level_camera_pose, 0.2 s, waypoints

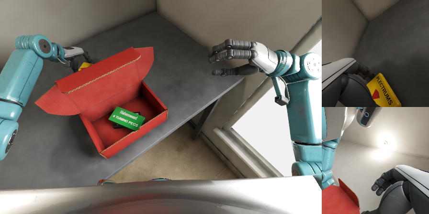R 139 281 286, -90 40 15, -42 -90 -12, 47, tips 15 16 124, 21 78 125, 4 78 125. L -339 502 488, 0 100 0, -25 0 -97, 82, tips 16 0 125, 21 -98 127, 4 -96 125. Base. Camera 1369, 0 86 50, 100 0 0
R535570322410540515458410488047t500500500i500500500m500500500 L415625372500600500475500403082t500500500i500500500m500500500 B500500500

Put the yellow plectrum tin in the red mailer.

L415621372500600500475500403067t500493501i500501501m500506500
